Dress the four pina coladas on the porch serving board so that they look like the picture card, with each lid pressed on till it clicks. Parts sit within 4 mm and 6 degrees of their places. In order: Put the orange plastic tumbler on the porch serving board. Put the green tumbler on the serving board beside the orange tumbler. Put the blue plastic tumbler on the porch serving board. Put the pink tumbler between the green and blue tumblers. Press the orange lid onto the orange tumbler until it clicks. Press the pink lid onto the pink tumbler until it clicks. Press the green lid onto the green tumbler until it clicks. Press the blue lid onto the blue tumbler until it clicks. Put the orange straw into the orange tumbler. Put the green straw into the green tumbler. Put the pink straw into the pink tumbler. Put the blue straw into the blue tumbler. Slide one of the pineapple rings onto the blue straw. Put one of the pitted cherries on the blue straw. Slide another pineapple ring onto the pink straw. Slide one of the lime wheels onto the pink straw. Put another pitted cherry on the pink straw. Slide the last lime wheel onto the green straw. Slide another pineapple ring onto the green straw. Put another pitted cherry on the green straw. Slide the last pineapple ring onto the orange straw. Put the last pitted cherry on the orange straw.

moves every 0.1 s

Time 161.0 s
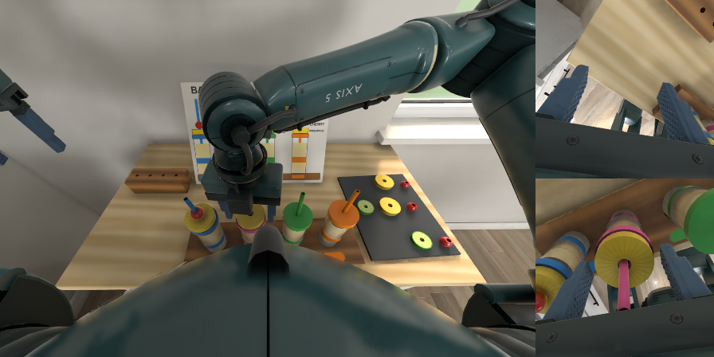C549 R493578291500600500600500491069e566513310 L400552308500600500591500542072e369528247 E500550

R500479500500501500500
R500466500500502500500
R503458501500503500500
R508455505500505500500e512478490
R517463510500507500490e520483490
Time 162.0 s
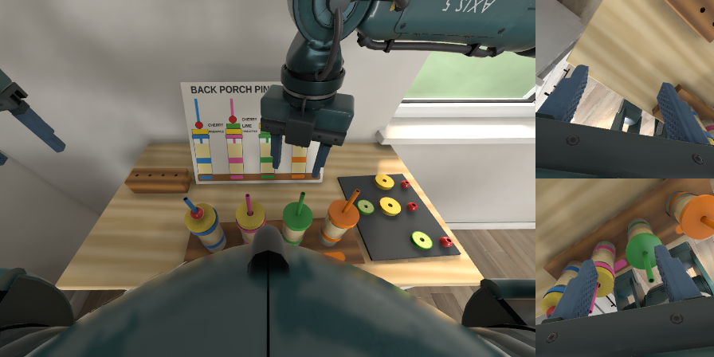C549 R514558304500600500596500471059e589508302 L400552308500600500591500542072e369528247 E500550

R545522522500509499500
R546522519500509500500
R547522516500509500500e539516478
R548522513500509499500e537515475
R548521511501509499500e535515472
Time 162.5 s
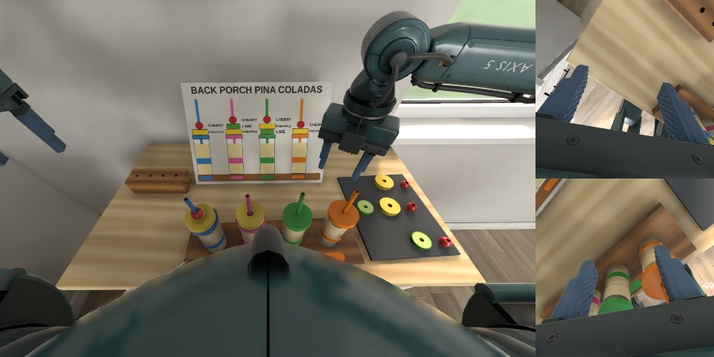C549 R541571315500600500588500453059e611518292 L400552308500600500591500542072e369528247 E500550

R549522508500509500500
R549523506500509500500
R548526505500510499500
R542531504500510499500
R536538503500509500500
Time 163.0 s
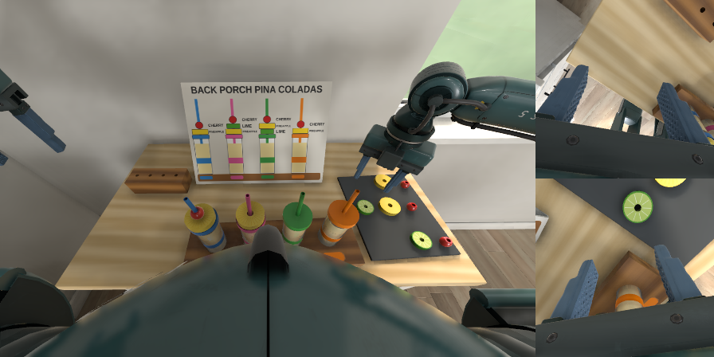C549 R566586319500600500579500439059e626528276 L400552308500600500591500542072e369528247 E500550

R528542502500509500500
R519543502500508499500
R509536501500506499500e501508499
R503525500501504500500
R501513500501502500500
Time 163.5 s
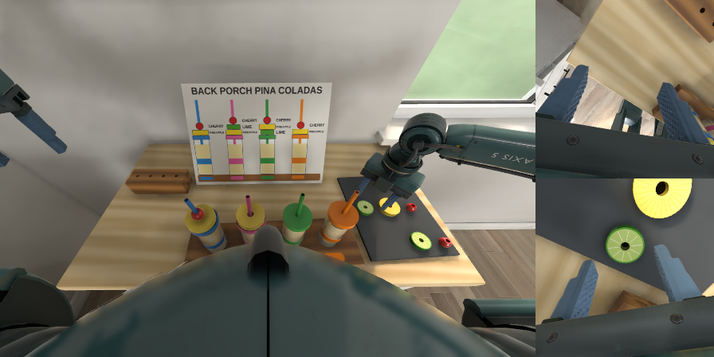C549 R573605319500600500571500430059e629535271 L400553308500600500591500542072e369528246 E500550

R501505500500501500500
hold
hold
hold
R499504500
R499510500
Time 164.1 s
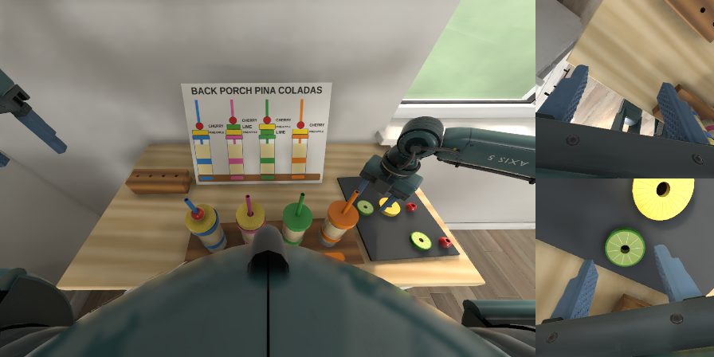C549 R573607319500600500571500430059e629536271 L400553308500600500591500542072e369528246 E500550

R500517499
R500520499
R500517500
R500512500
R500506500
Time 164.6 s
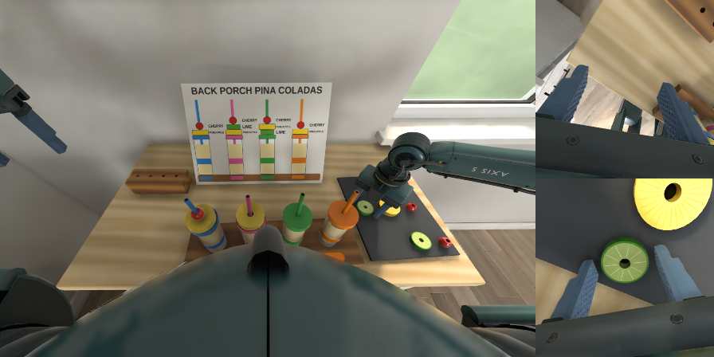C549 R573615319500600500571500430059e629538272 L400553308500600500591500542072e369528246 E500550

hold
hold
R500500500500500500478
hold
hold
hold
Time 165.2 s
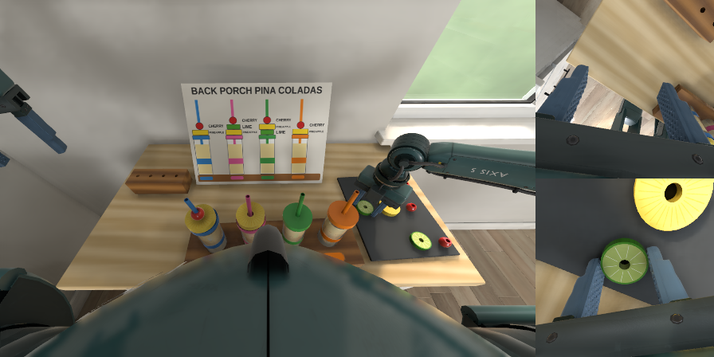C549 R573615319500600500571500430044e628539272 L400553308500600500591500542072e369528246 E500550

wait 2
R500499500
R500494500500499500493
R499486500500499500504
R496473501500497500500
R492462502500496500500
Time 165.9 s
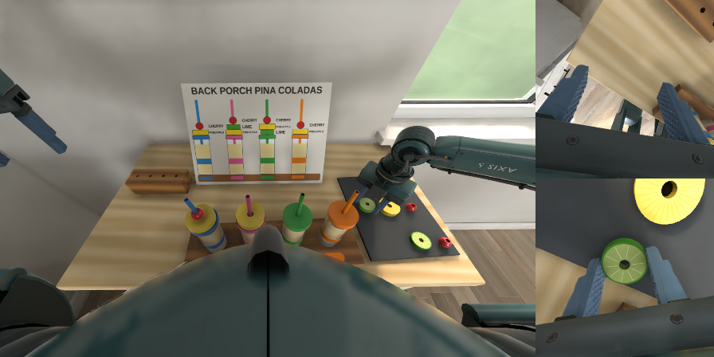C549 R572609319500600500573500431043e629537272 L400553308500600500591500542072e369528246 E500550

R483457503500494500500e494484510 Le500501500
R473457505500493500500e487480520
R464461508500492500500e481482528 Le501497500
R458467509499492500500
R454473509500492500500
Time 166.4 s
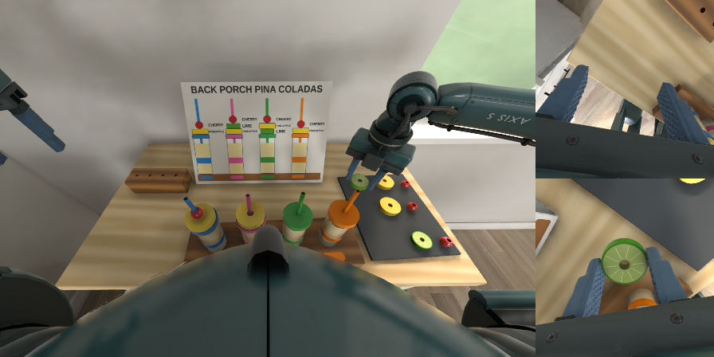C549 R557587322500600500581500441044e621527283 L400552308500600500591500542072e369527246 E500550

R452477506500493500500
R451477501500492500500
R452476494500492500500
R454476486500492501500e467482521
R456476480500492501500e468481517
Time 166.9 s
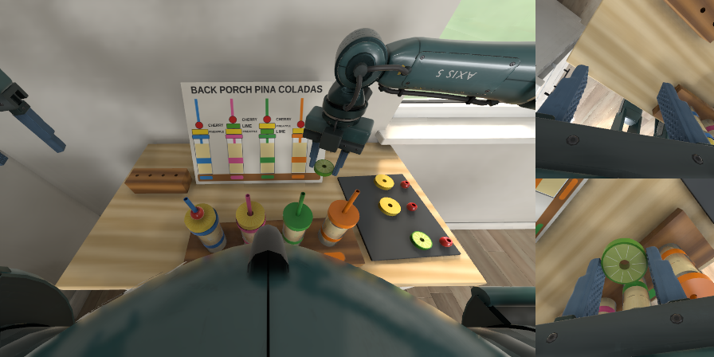C549 R531574320501600500589499454044e603519298 L400552308500600500591500542072e369527246 E500550

R458477475500492501500e469482514
R460477471500492500500
R463478468500492500500
R465479466500492500500
R469480467500493501500
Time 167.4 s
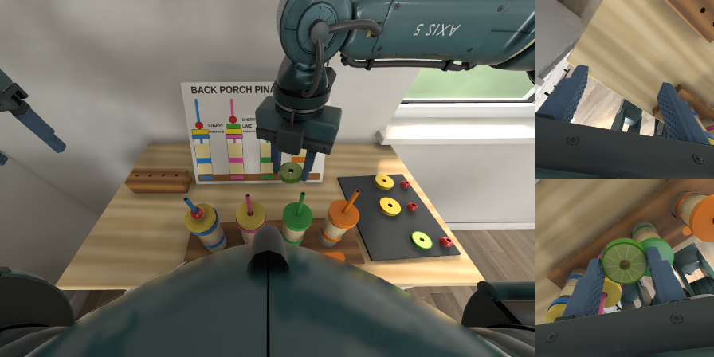C549 R510562304501600500595499468044e585510305 L400552308500600500591500542072e369527246 E500550

R473483470500494501500
R481488478500495500500
R489492487
R495496494
hold
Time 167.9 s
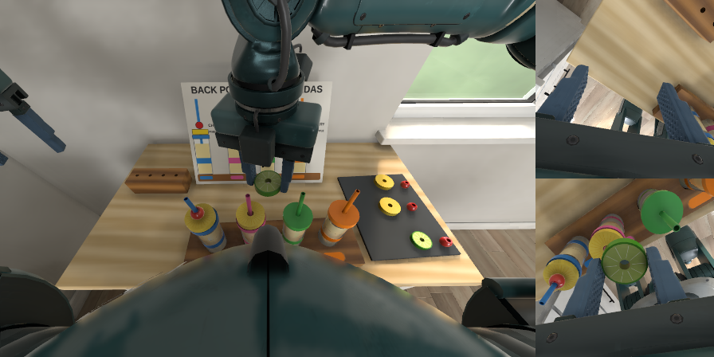C549 R501556294501600501597499474044e576504305 L400552308500600500591500542072e369527246 E500550

hold
R494501499
R488502497
R483502496e483495501
R481503496e482496501
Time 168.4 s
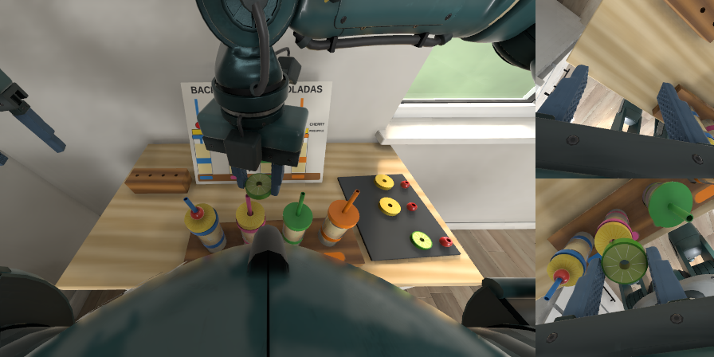C549 R497556293501600500597499474044e571504306 L400552308500600500591500542072e369527246 E500550

R485506497e486499502
R492508498500499501500
R497510499
R500513500
R500519500
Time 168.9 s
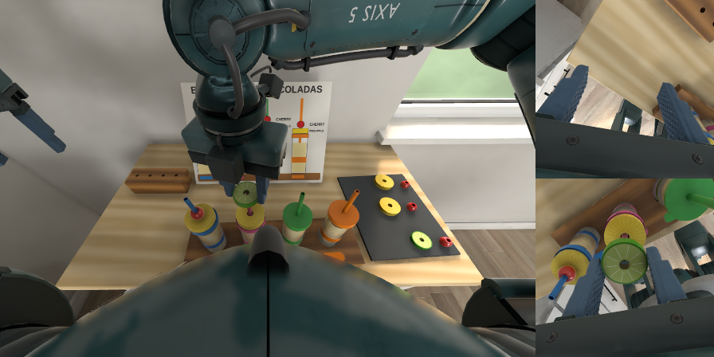C549 R493561292500600500597500475044e567505307 L400552308500600500591500542072e369527246 E500550

R500525499
R500527499
R500525499
R500519499
R500513500
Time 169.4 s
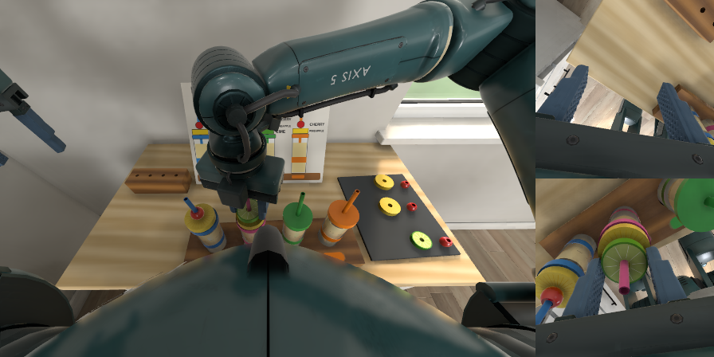C549 R493574291500600500597500475044e566511310 L400552308500600500591500542072e369527246 E500550

R500506500
hold
hold
hold
hold
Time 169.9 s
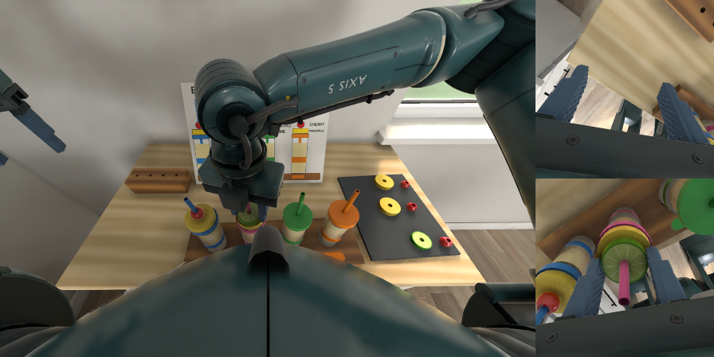C549 R493575291500600500597500475044e566512310 L400552308500600500591500542072e369527246 E500550

R500500500500500500516
hold
hold
hold
R500499500
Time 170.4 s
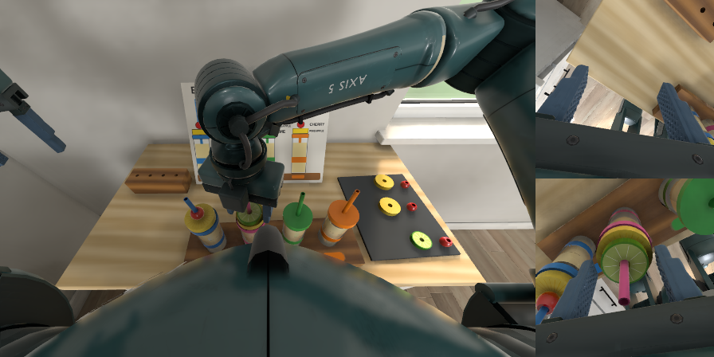C549 R493575291500600500597500475060e566512310 L400552308500600500591500542072e369527246 E500550

R500493500500501500500
R500485501
R501471501500502500500
R504460502500504500500e506479491
R511459507500505500500e515480490
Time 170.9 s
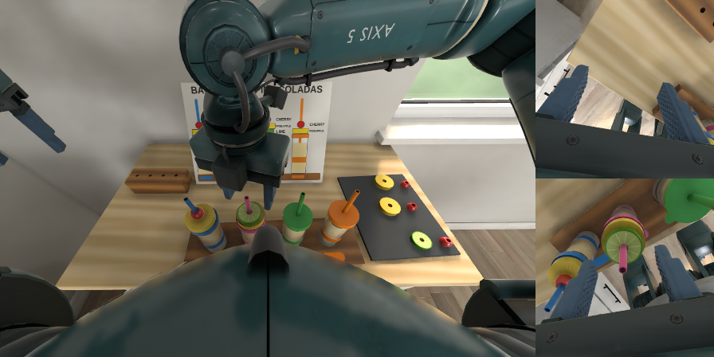C549 R494562292500600501596500471060e568506308 L400552308500600500591500542072e369527246 E500550

R521468514500506500479e525488491
R533485522499508500500e536500492
R542500528499509500500
R546513530500509499500
R546519529500508499500
